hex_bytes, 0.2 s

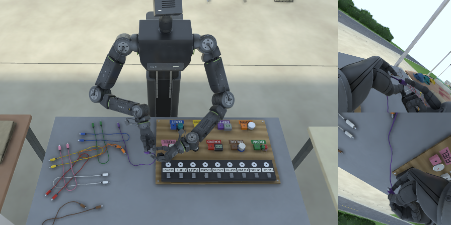R -79 1261 721, 14 2 -99, 20 98 5, 2, tips 12 28 104, 13 50 105, 5 37 55, -9 35 49, -18 34 45. L -43 1255 708, -97 18 17, 18 7 98, 15, tips 13 -20 104, 13 -59 105, 5 -37 63, -8 -34 56, -18 -33 50. Base. Camera 1436, 2 79 61, 100 -3 0

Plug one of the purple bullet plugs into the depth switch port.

800800800800800800FFF8008008008008008008008008008008008008008008007F47F48747F080D7FBD01800800800800800800800800800800800800800800800800800800
